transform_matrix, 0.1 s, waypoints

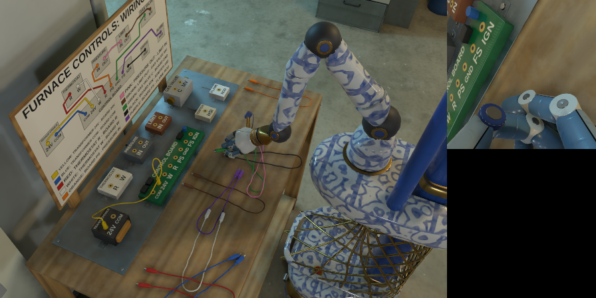R 529 121 877, 75 2 -66, -66 -2 -75, 13, tips 0 28 102, -8 -8 131, -1 4 140. Base. Camera 126 1029 2071, 26 -58 -77, -91 -41 1
matrix: 0.028 -0.657 0.754 0.529 -1.000 -0.024 0.017 0.121 0.007 -0.754 -0.657 0.877; gripper: 0.013; thumb: 0.000 0.028 0.102; index: -0.008 -0.008 0.131; middle: -0.001 0.004 0.140
base: 0.000 0.000 0.000

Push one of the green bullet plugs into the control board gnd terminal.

matrix: 0.219 -0.643 0.734 0.519 -0.976 -0.143 0.165 0.116 -0.002 -0.752 -0.659 0.882; thumb: 0.000 0.028 0.101; index: -0.008 -0.002 0.134; middle: 0.006 -0.003 0.134
